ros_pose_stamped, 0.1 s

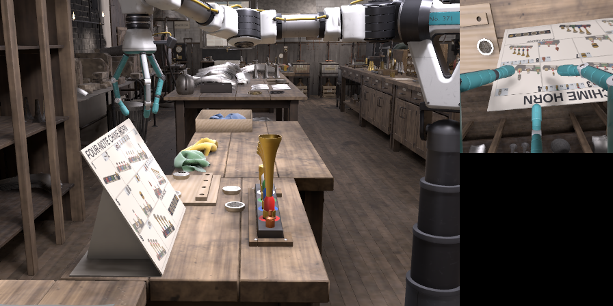R 587 -593 298, 0 0 -100, 100 0 0, 70, tips 0 -42 199, 36 20 199, -35 21 200. Base. Camera 1461 364 471, -77 -60 -22, -61 79 -1
pose: {position: {x: 0.5874, y: -0.5933, z: 0.2981}, orientation: {x: -0.706, y: -0.708, z: -0.001, w: 0.002}}
gripper: {position: 0.0697}
thumb: {thumb_x: 0.0000, thumb_y: -0.0417, thumb_z: 0.1995}
index: {index_x: 0.0357, index_y: 0.0203, index_z: 0.1994}
middle: {middle_x: -0.0352, middle_y: 0.0209, middle_z: 0.1999}
base: {forward: 0.0000, left: 0.0000, turn_left: 0.000}

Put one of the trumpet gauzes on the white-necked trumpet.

pose: {position: {x: 0.5878, y: -0.5929, z: 0.2980}, orientation: {x: -0.706, y: -0.709, z: -0.001, w: 0.001}}
gripper: {position: 0.0702}
thumb: {thumb_x: 0.0000, thumb_y: -0.0419, thumb_z: 0.1995}
index: {index_x: 0.0361, index_y: 0.0204, index_z: 0.1994}
middle: {middle_x: -0.0355, middle_y: 0.0211, middle_z: 0.1999}
base: {forward: -0.0518, left: -0.0257, turn_left: -0.031}
